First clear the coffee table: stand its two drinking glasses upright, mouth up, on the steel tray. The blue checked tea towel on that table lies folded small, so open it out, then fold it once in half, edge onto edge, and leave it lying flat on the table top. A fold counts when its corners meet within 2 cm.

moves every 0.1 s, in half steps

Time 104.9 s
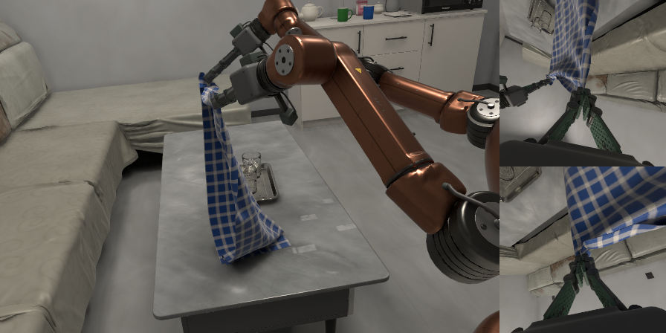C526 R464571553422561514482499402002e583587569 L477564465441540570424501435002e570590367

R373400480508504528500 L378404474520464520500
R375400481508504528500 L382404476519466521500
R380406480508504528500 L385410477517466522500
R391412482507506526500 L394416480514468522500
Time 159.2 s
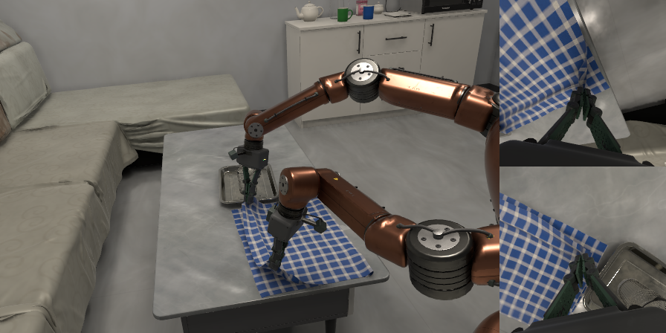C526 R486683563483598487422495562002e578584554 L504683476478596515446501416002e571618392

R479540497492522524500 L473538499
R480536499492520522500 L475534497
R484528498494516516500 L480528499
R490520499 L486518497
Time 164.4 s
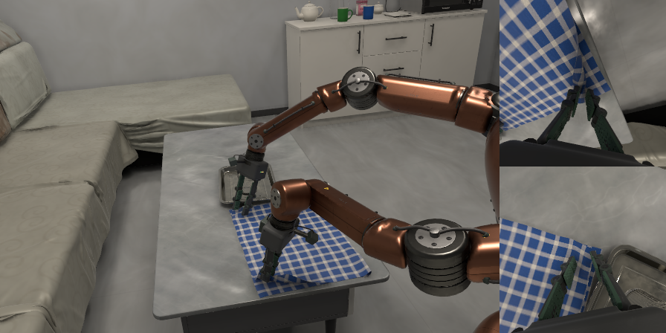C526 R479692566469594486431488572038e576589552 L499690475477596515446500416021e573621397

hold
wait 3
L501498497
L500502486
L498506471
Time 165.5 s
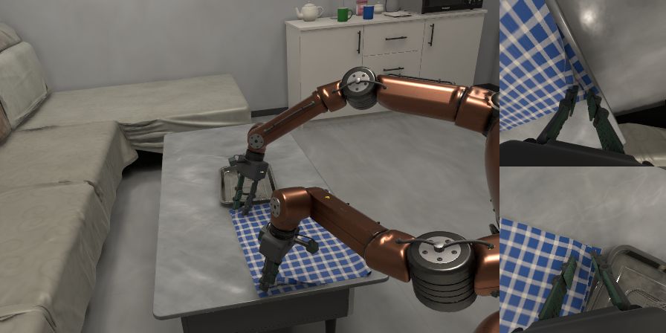C526 R479692566469594486431488571038e576589552 L498691467477596515446500416023e572623389

L492500432
L493494433
L501464450501500502500e496482438
L512426471503500505500
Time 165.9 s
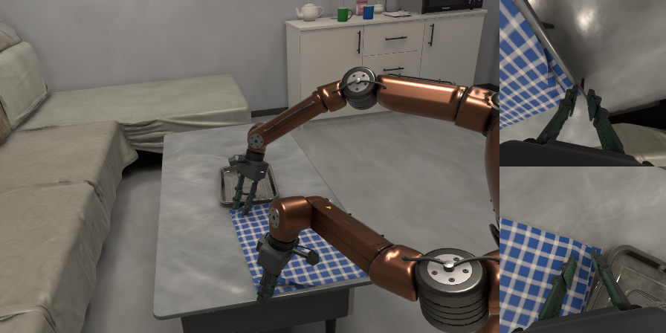C526 R479692566469594486431488571038e576589552 L497690456477596515446500416023e572623379

L522394493504500507500
L527380504505500508500
L524394508
L519418507503500505500
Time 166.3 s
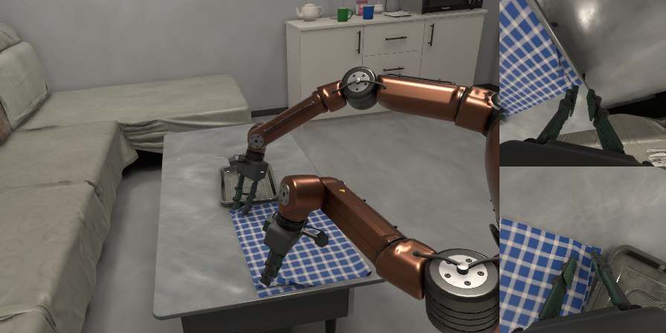C526 R479692566469594486431488571038e576589552 L501673456472594518446500416023e571617371

L512450504
hold
L503492501
hold
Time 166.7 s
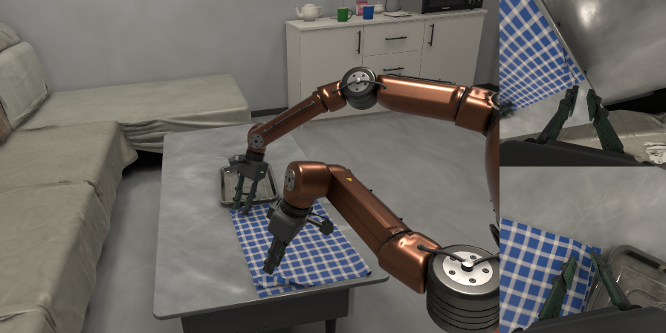C526 R479692566469594486431488571038e576589552 L503667457471594519446500416023e570614369

hold
hold
L496506519501498502478
L488516541501496502500e497502540
L481530577503492505500e498508575
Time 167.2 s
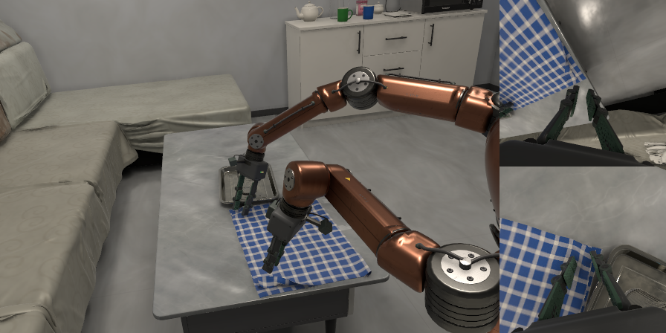C526 R479692566469594486431488571038e576589552 L502667459471594519446500416017e570614372

L475540604504488507500e501512604
L470550627505484508500e509518632
L469556632505484511500e518522650
L472568616504486509500e527526637
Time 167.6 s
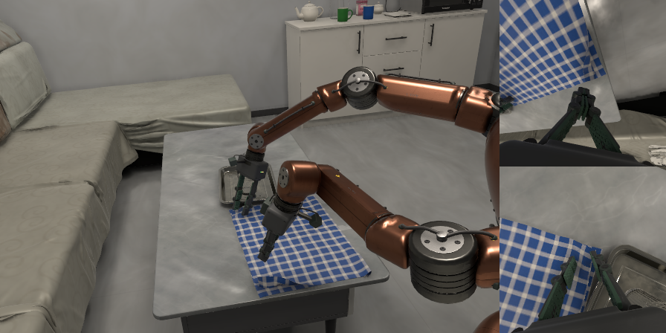C526 R479692566469594486431488572038e576589552 L497675477467592519453501412000e571617392

L480574587504488509500
L488580551
L494576520
L501556487
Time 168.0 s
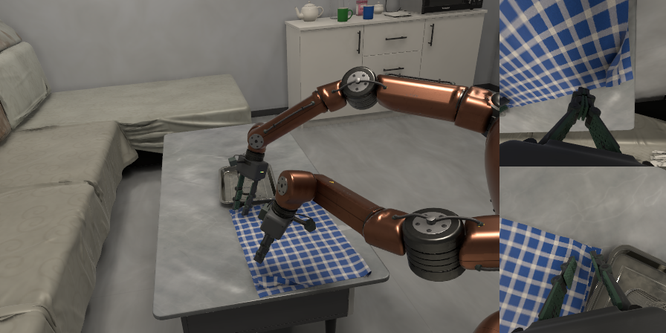C526 R479692566469594486431488571038e576589552 L494687488463591518458500409000e576622407

L507534462
L512514445
L513506439
L512500437e488508419
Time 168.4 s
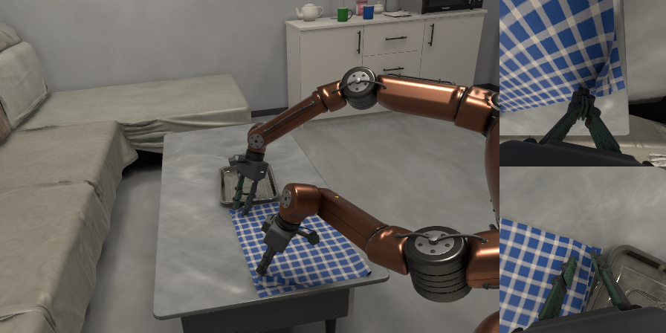C526 R479692566469594486431488572038e576589552 L495692483462591518458500409000e574626397

L512500437e491504423
L512498437
L514500436
L514502436
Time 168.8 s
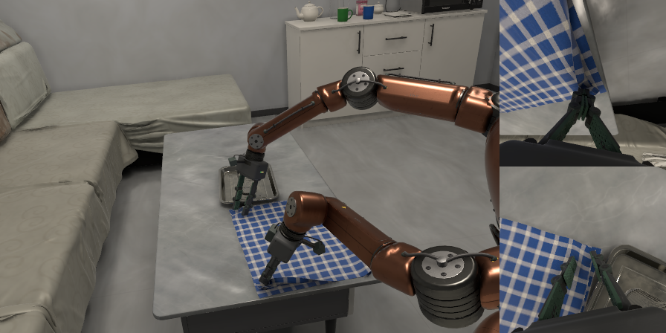C526 R479692566469594486431488572038e576589552 L498692471462590518458500409000e573627385

R501502502 L512500437
L512500437
L512500437
L514498436e505498435
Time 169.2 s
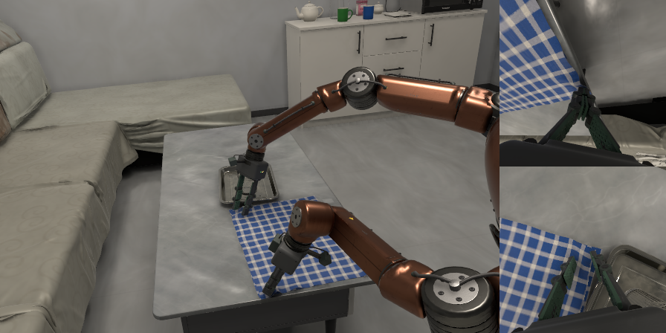C526 R479692566469594486431488571038e576589552 L500692461462590518458500409000e573629373

R502502499 L516492440
L518462455
L523426473
L528392492
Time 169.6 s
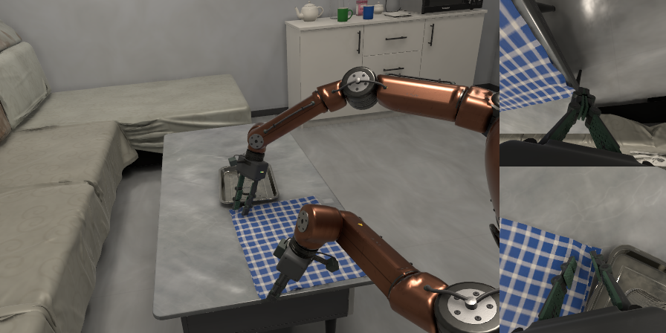C526 R479692566469594486431488571038e576589552 L502687453461590519458501409000e574627364

L532380501e488438482
L527394501
R501504502 L521418503
L513452501
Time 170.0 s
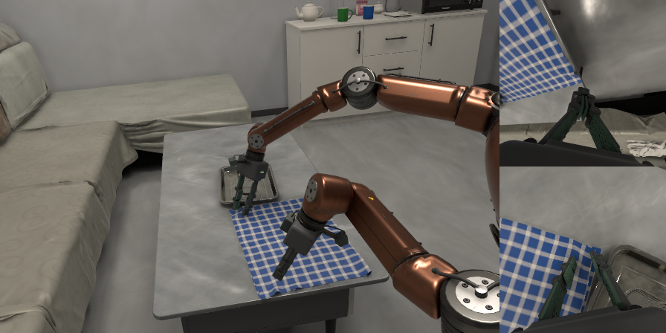C526 R479692566469594486431488571038e576589552 L507670453461590518458500409000e573618361

hold
hold
hold
R500504500
R500502500
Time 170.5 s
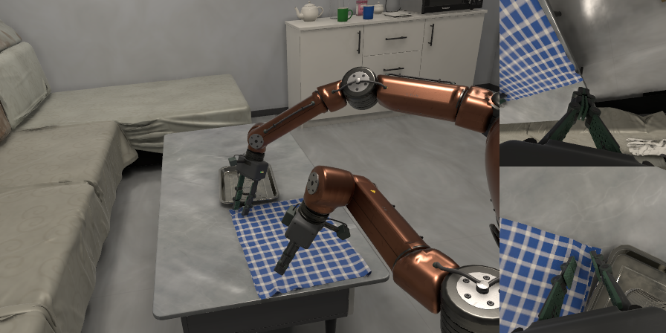C526 R479692566469594486431488572038e576589552 L508667453462591518458500409000e572617361

hold
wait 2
L498500501
hold
hold
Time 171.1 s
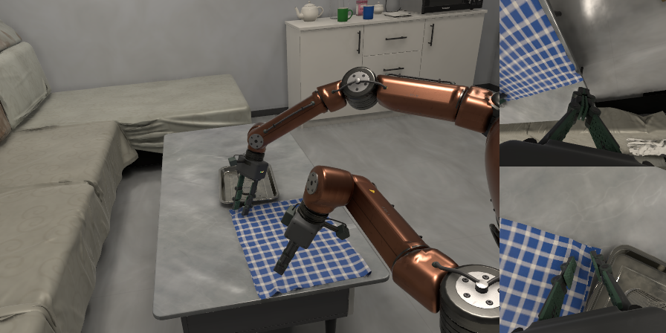C526 R479692566469594486431488572038e576589552 L507667453462591518458500409000e572617361

hold
R502496499 L502498499500500500540
R503484501 L502498499500500500540
R503464501 L502498499500500500540
R506440501 L500498500500500500540
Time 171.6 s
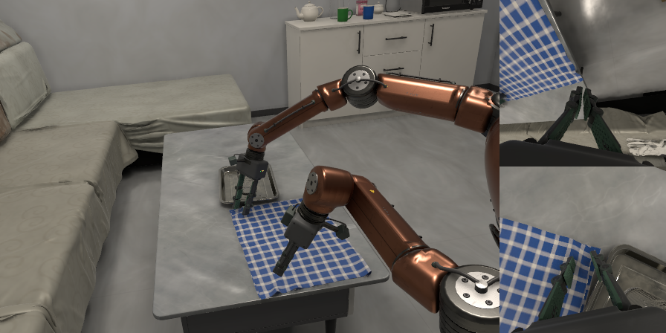C526 R480690566469594486431488571038e576587552 L507667453462591518458500409010e572617361

R515418497 L501498502500500500540
R528402499 L501500502500500500540
R538396497 L503498501500500500533
R546400497 L502498499
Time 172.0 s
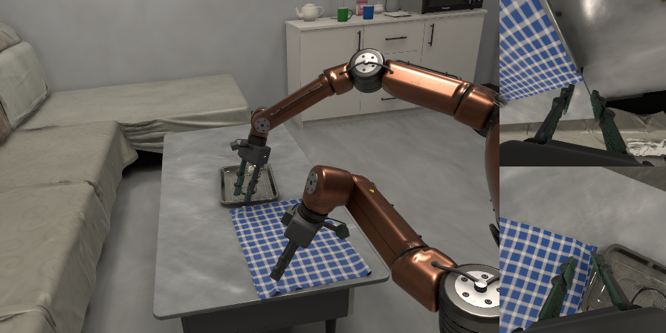C526 R482678566469594486431488571038e583576558 L507667453462591518458500409041e572617361

R544416495
R537436495
R524462496
hold
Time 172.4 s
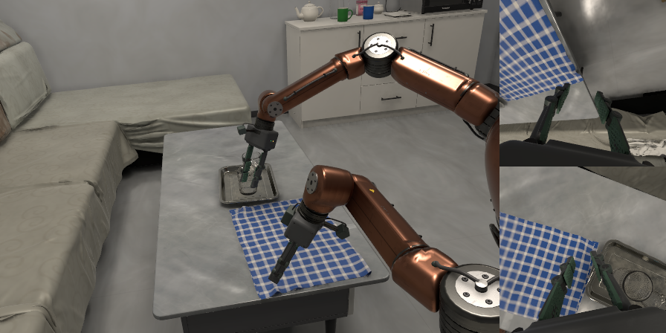C526 R489665566469594486431488572038e592568565 L508667453462591518458500409060e572617361

R506494498
hold
hold
hold
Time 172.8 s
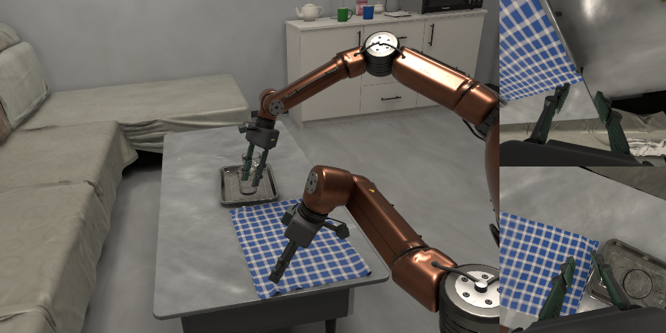C526 R490663565469594486431488571038e593568565 L508667453462591518458500409060e572617361

hold
R504510500493504497500 L510510515
R510524501486512493500 L522520534
R519546504482520490500 L537538562
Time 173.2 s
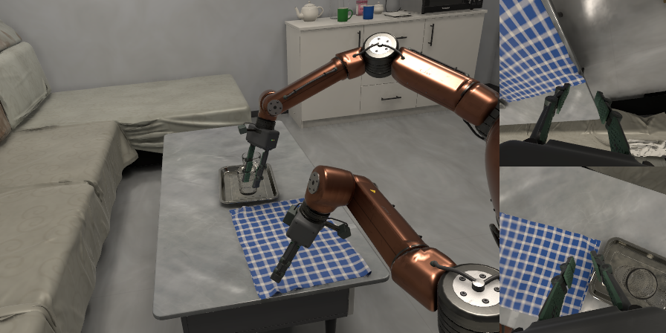C526 R490665565470594484432491573038e592569565 L509668455462591518458501409060e572618363

R525562505481528493500 L547548579
R527570504486530497500 L553556590
R525574505492532503500 L550560589e501534568
R512578504495524503500 L533568566e505534552
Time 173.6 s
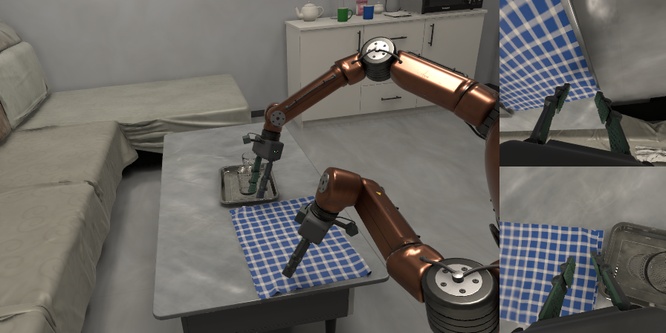C526 R494677566469593481447500585038e592572566 L517678470462591518458500409060e572623373

R498578501 L512574540e508534535
R480568499498506501500 L487568513
R466554496 L468554499
R456538495 L458540494
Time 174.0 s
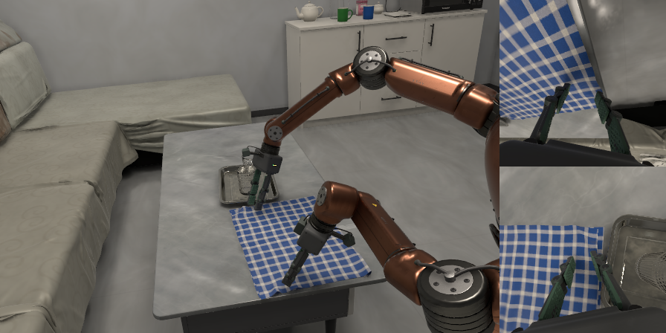C526 R492688566468593481450500587038e586577563 L516688473462591518458500409060e573628378

R451530494 L451528491
R446520494 L447518491
R445510495 L444508491
R445500495e456548447 L443500489
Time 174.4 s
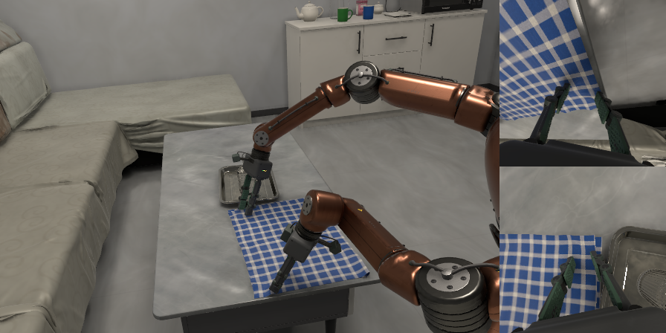C526 R482692566468593481450501587038e579586556 L506692472462591518458500409060e573629381

R448492493501502502500e458538442 L445492488
R455472493e468520454 L456472491
R471448495e490494485 L473446496
R497414502e524452530 L500414500
